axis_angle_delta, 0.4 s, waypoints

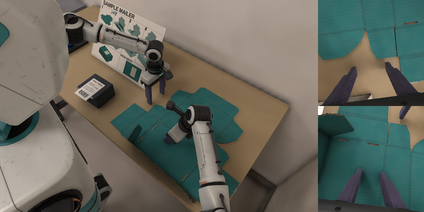R 466 -38 18, -5 38 -92, 99 15 1, 45. L 544 162 27, 0 0 -100, -99 -15 0, 72. Base. Camera 144 -365 790, 39 49 -78, 78 -62 0

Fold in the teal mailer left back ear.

right position: -0.6 -0.1 -1.6; rotation: -0.84 0.46 0.28 0.9; gripper: 4.6
left position: 0.2 -1.5 -1.6; rotation: -0.01 0.42 0.91 0.5
base: 0.0 0.0 0.0
